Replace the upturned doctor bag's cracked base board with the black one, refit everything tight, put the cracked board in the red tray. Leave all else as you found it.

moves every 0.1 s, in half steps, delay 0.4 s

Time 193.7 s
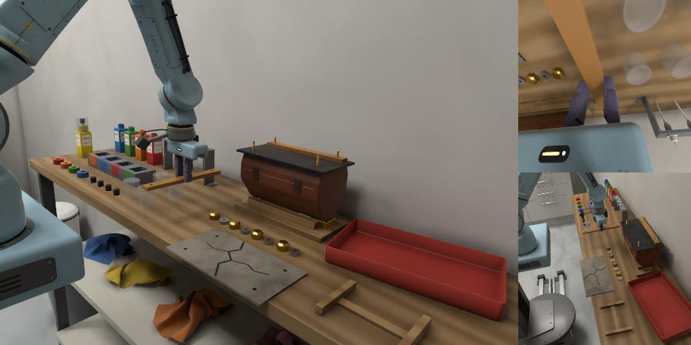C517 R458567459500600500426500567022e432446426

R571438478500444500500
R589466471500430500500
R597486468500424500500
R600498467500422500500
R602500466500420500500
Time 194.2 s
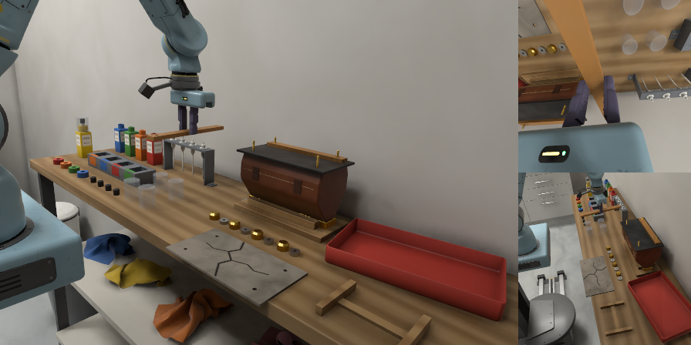C517 R463539458500600500417500556022e424435409

R604500467502420501500
R606500468503420499500
R601504468501424498500
R593510471501428498500
R571520478500446500500
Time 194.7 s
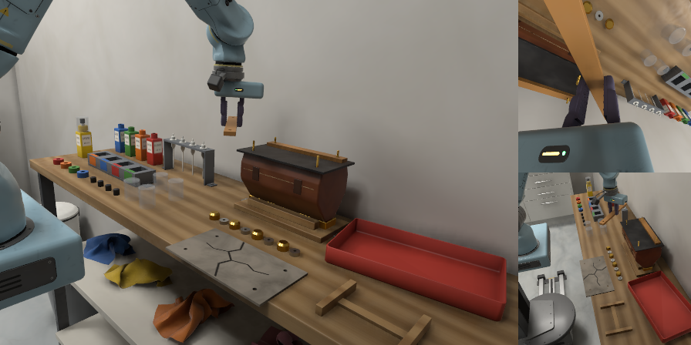C517 R489535449500600499401500490022e438438403

R541530487500470500500
R515524496501486498500
R504512500
hold
hold
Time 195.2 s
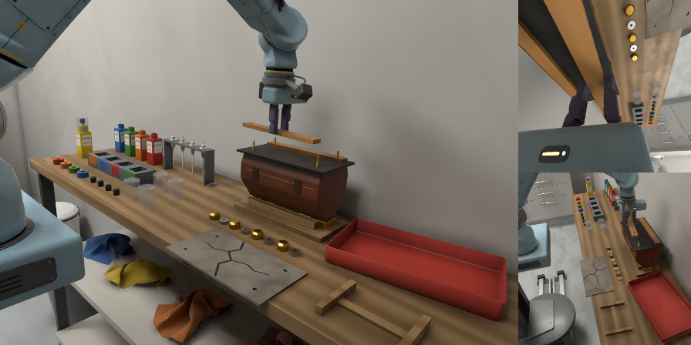C517 R514537440499600500428499431022e456448397

hold
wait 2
R500510500
R500518500
R502520501
R500514500
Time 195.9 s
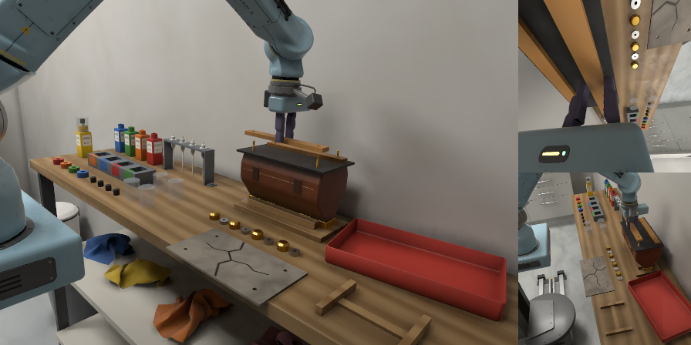C517 R516541440500600500432500426022e458450397

R500508500
hold
hold
hold
R500510500
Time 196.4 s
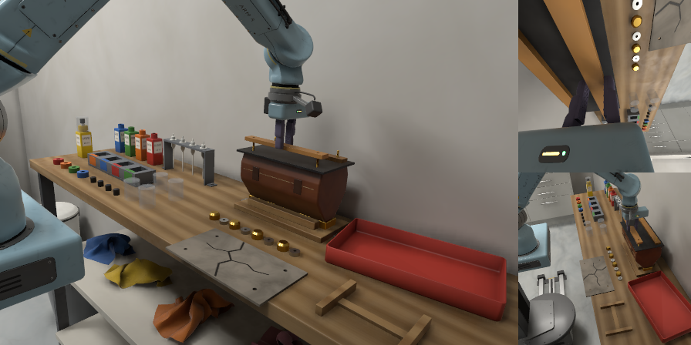C517 R516544440500600500432500426022e460451398

R501520498
R501524498
R501520498
R498512499
hold
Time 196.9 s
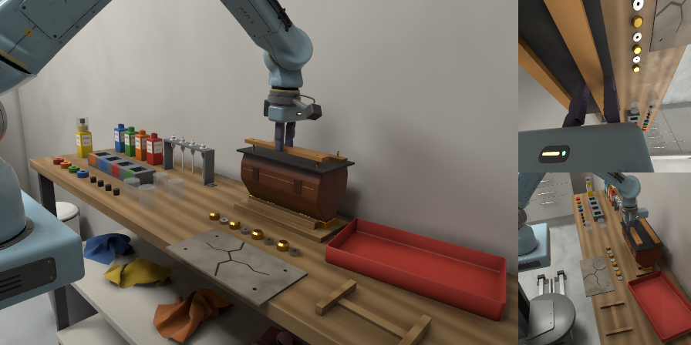C517 R516546440500600500433500426022e460451398

hold
R500500500499500502510
R500500500499500502509
hold
hold
hold
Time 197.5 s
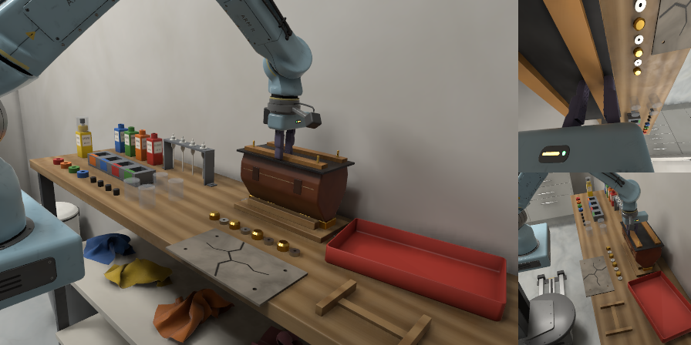C517 R516550440501600500433500426022e462453398

hold
hold
hold
R498498499
R497482497
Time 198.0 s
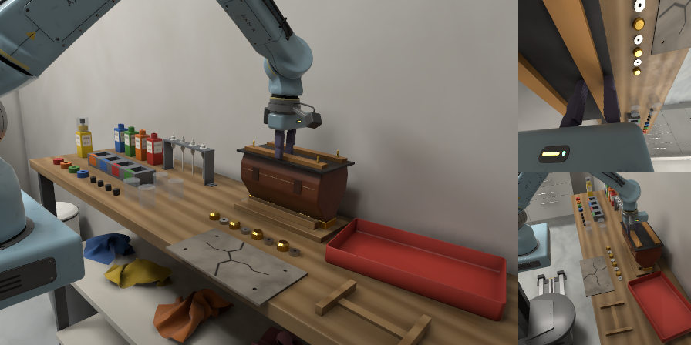C517 R516550440500600499433500426030e462453399

R495462496
R489444495
R477438497
R455450493
R430472491
R413492488500500500500
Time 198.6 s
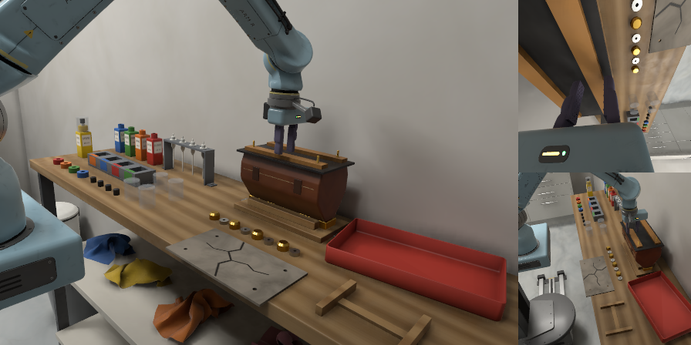C517 R516546439500600500433500426032e460451398

R405506487
R412528487
R426552489
R452576494
R476588496
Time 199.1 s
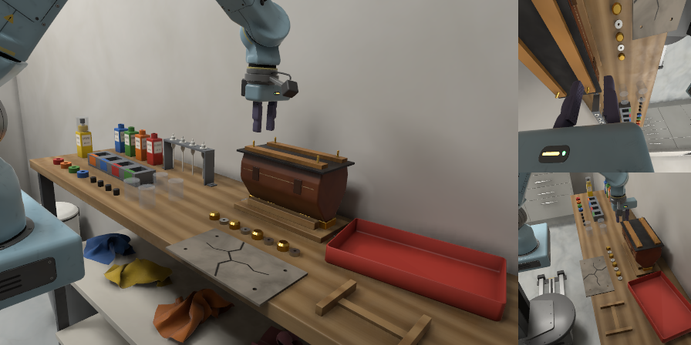C517 R501535437500600500433500426032e447440394

R492596499
R498598499
R500594500
R500590500
R500568500
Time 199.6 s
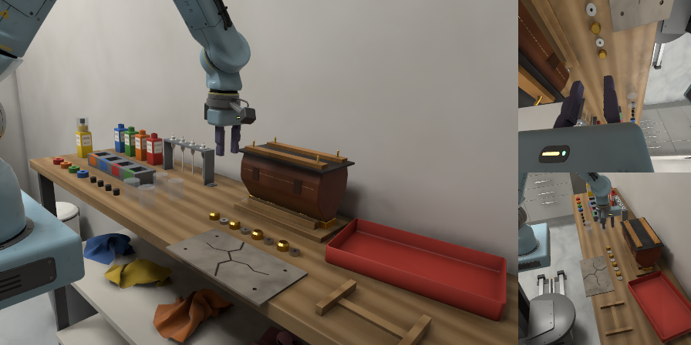C517 R485551435500600500433500426032e445440396

R500548500
R500522500
hold
hold
R500500500
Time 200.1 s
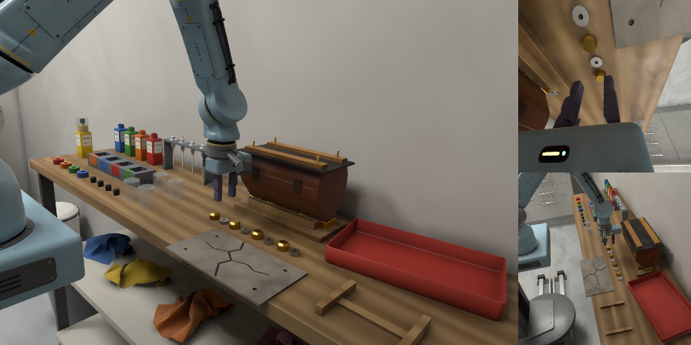C517 R484575435499600500433499426032e458452406

hold
R500510500
R500528500
R501542503
R505546504
R505536504
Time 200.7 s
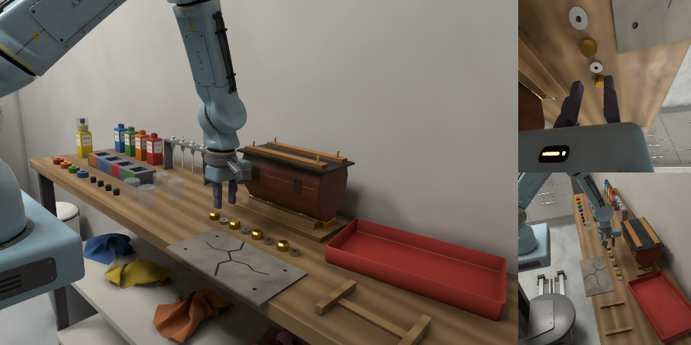C517 R484578435500600500433500426032e459454407

R503518503
hold
hold
R500500500500500500468
hold
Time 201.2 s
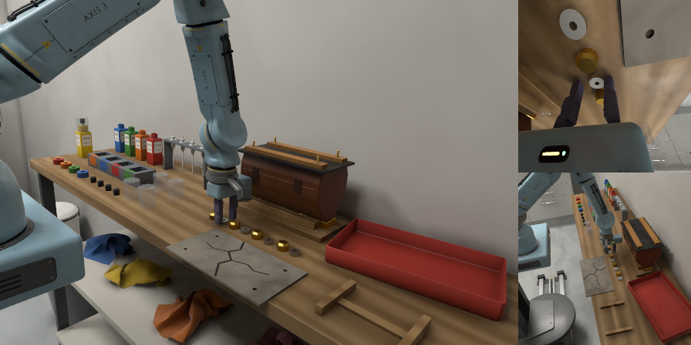C517 R485588436500600500433500426032e464461412

hold
hold
hold
hold
R500498500
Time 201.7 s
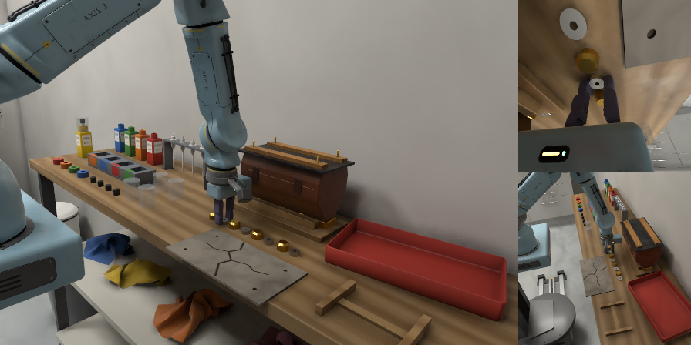C517 R485588436500600500433500426020e464461412

R500494500
R500484500
R498458499
R500430500
R500408500
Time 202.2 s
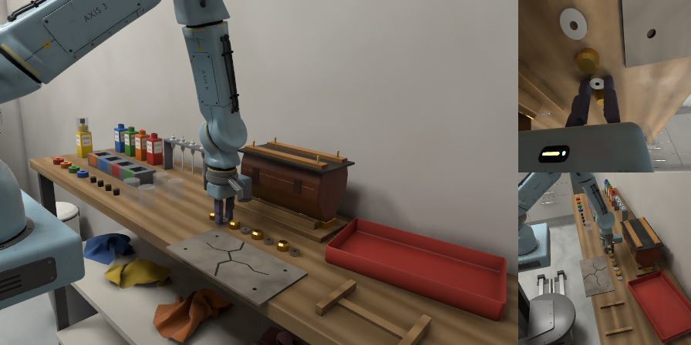C517 R485588436500600500433500426019e464461412

R500396500
R498392499
R500394500
R505394504
R510400513
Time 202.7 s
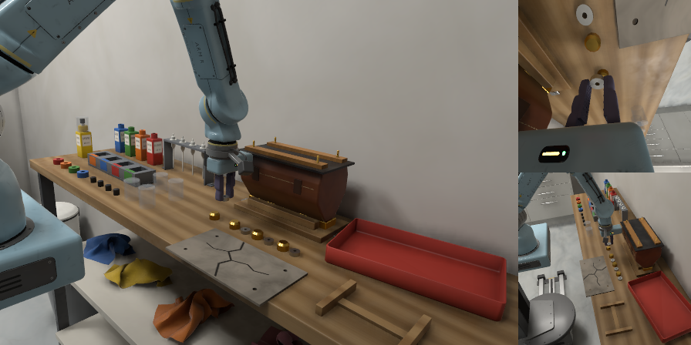C517 R485571436500600500433500426019e458452405

R524414535
R539432556
R550464570
R554490576
R544512559
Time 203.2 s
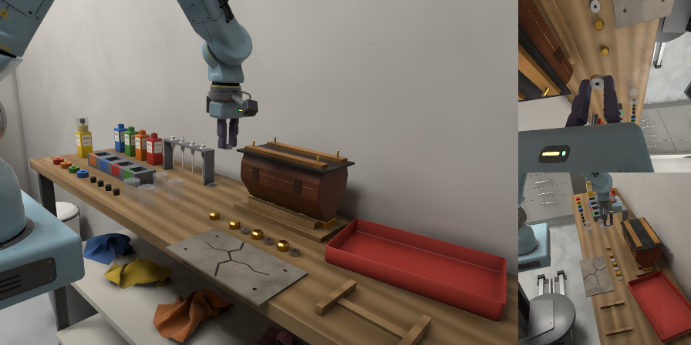C517 R486545437500600500433500426019e443438394

R526520535
R512514516
hold
R500502500
hold
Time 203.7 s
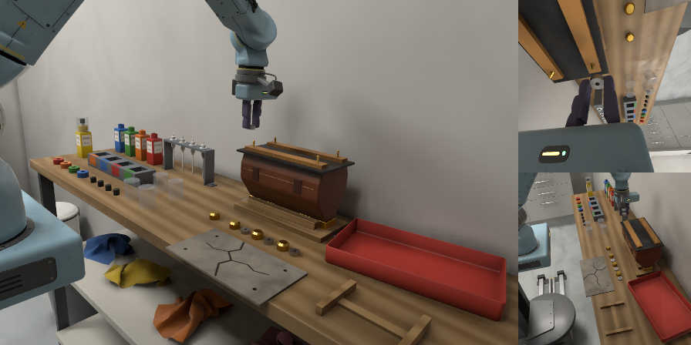C517 R499537454500600500433499426019e449444402

hold
hold
hold
hold
R502516501
R504530502
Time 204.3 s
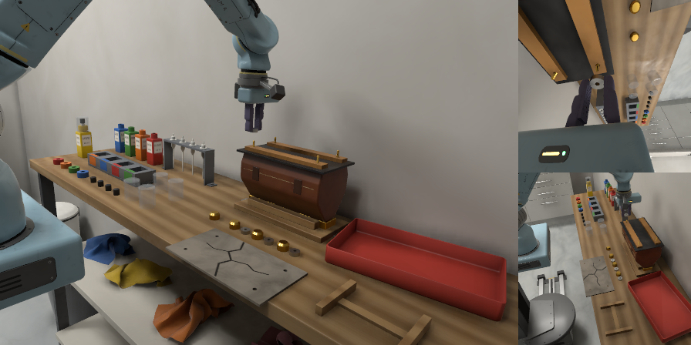C517 R499538456500600500433500426019e451446404

R504532502
R500524500
R500512500
hold
hold
hold
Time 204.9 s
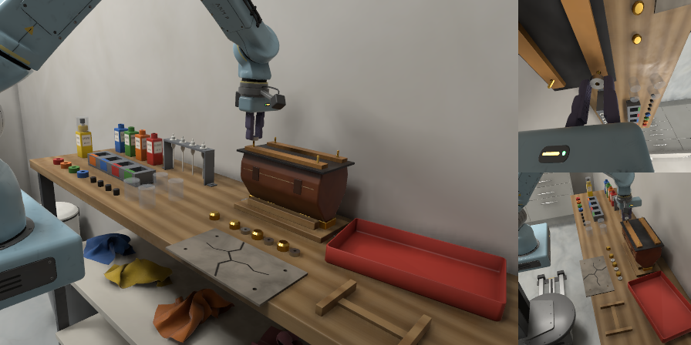C517 R500544456500600500433500426019e453448405

R500510500
R500518500
R500516500
hold
hold
hold
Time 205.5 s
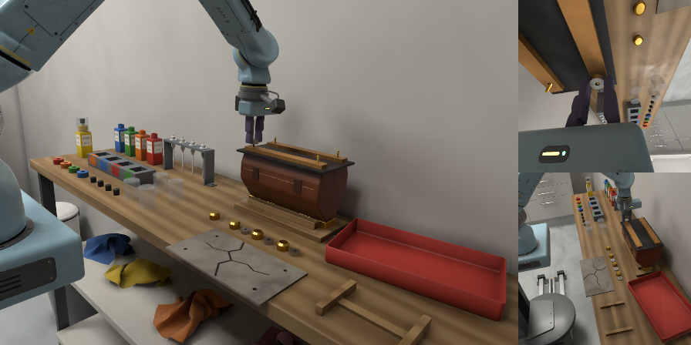C517 R500546456500600500433500426019e454449405

R500500500500500500514
hold
hold
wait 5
R499490497
R497474497
